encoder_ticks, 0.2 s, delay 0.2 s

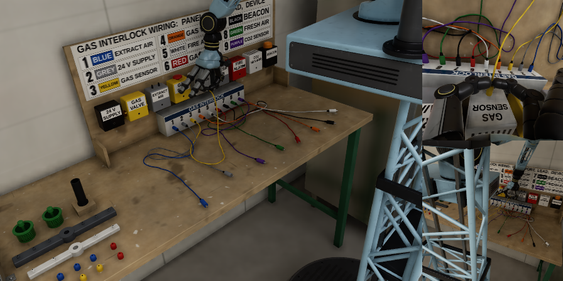R joints 31 72 31 87 -40 31 -75, 782 -75 150, 5 16 -99, -2 99 16, 0, tips 0 -14 159, 30 126 155, 0 9 160, -30 126 156. Torso joints 831. Base. Camera -261 834 757, 65 -55 -53, -69 -72 -9
2399,2862,2404,3042,1587,2403,1199,0,0,-14,159,30,126,155,0,9,160,-30,126,156,831,0,0,2048

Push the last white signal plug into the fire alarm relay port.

2399,2861,2403,3043,1587,2402,1199,12,0,-20,158,30,126,156,0,17,160,-30,127,155,831,0,0,2048
